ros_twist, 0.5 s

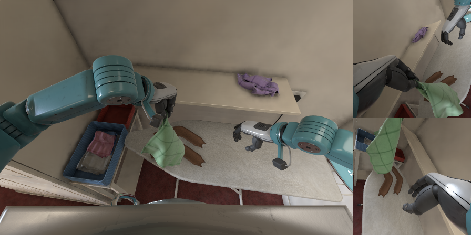R 334 -236 1192, 0 0 -100, 82 58 0, 31, tips 15 24 125, 21 70 126, 4 70 126. L 370 30 1318, 0 -1 -100, -82 57 -1, 0, tips 15 -41 124, 21 -48 125, 4 -45 124. Base. Head 0 54. Camera 84 0 1698, 58 0 -81, 0 -100 0

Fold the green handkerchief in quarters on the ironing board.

right_twist: {linear: {x: 0.000, y: 0.000, z: 0.000}, angular: {x: 0.00, y: 0.00, z: 0.00}}
right_gripper: {position: 0.031}
right_thumb: {thumb_x: 0.000, thumb_y: 0.000, thumb_z: 0.000}
right_index: {index_x: 0.000, index_y: 0.000, index_z: 0.000}
right_middle: {middle_x: 0.000, middle_y: 0.000, middle_z: 0.000}
left_twist: {linear: {x: -0.003, y: 0.003, z: 0.000}, angular: {x: 0.02, y: -0.01, z: 0.00}}
left_gripper: {position: 0.000}
left_thumb: {thumb_x: 0.000, thumb_y: 0.000, thumb_z: 0.000}
left_index: {index_x: 0.000, index_y: 0.000, index_z: 0.000}
left_middle: {middle_x: 0.000, middle_y: 0.000, middle_z: 0.000}
cmd_vel: {linear: {x: 0.000, y: 0.000}, angular: {z: 0.000}}
head: {pan: 0.00, tilt: 0.00}
